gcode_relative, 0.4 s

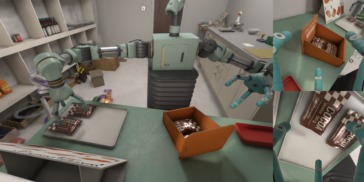R 465 -560 108, -1 1 -100, -99 17 1, 123, tips 0 -70 146, 60 35 146, -60 35 147. L 487 186 205, 46 -82 -34, -55 -56 62, 119, tips 0 68 147, 59 -34 147, -58 -34 147. Base. Camera 910 -205 527, -82 -5 -56, -4 100 -3

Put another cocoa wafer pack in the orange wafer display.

T1 G91 G1 X-3.1 Y-23.8 Z-12.5 A0.1 B-0.1 C-0.7 S125.0
T2 G91 G1 X0.2 Y-0.7 Z0.0 A0.0 B0.0 C0.0 S119.2
